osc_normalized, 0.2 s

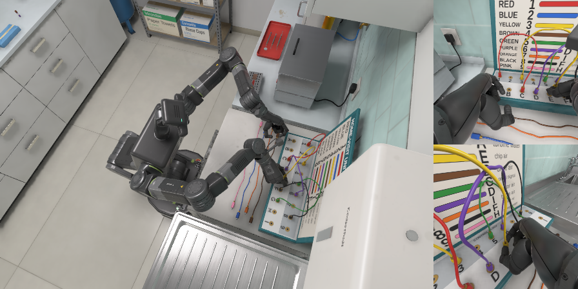R 676 26 98, 53 27 -80, 49 -87 3, 2, tips 16 34 107, 18 57 109, 6 46 63, -10 44 56, -22 42 51. L 584 179 137, 28 -52 -81, -90 -43 -3, 15, tips 17 -26 107, 17 -68 108, 7 -43 74, -10 -40 66, -22 -39 60. Base. Camera 589 -397 1222, -21 38 -90, 93 36 -7

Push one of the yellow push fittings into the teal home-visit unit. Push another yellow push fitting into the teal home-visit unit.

[-0.002, -0.002, -0.046, 0.005, -0.023, 0.000, 1.00, 0.000, 0.000, 0.000, 0.000, 0.000, 0.000, 0.000, 0.000, 0.000, 0.000, 0.000, 0.000, 0.000, 0.000, 0.000, 0.001, 0.000, 0.002, 0.000, 0.000, 0.000, 0.69, 0.000, 0.000, 0.000, 0.000, 0.000, 0.000, 0.000, 0.000, 0.000, 0.000, 0.000, 0.000, 0.000, 0.000, 0.000, 0.000, 0.000, 0.000]
